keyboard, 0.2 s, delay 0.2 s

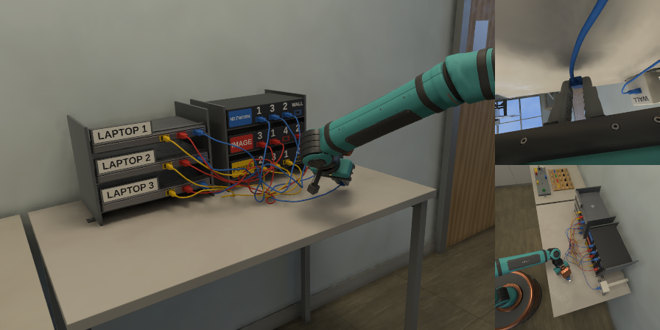R 263 431 1189, 44 64 63, -82 0 58, 16. Camera 471, -1 30 96, 100 5 0

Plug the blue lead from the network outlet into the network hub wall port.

> r1 x16
